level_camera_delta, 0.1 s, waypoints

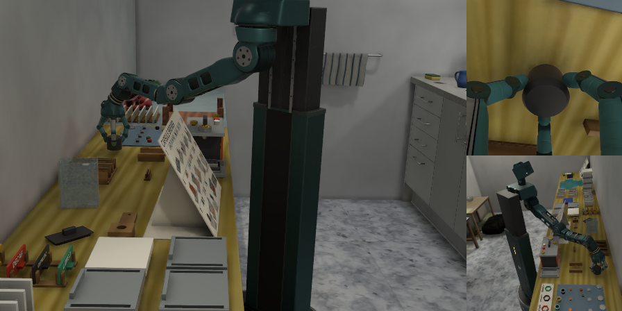R -449 565 2171, 0 100 0, 95 0 -32, 51, tips 0 -31 152, 30 17 152, -30 17 152. Base. Camera 620, 1 27 96, 100 -3 0

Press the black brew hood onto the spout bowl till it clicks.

R500472500500500500486t500526488i466481482m533481483 B501500500
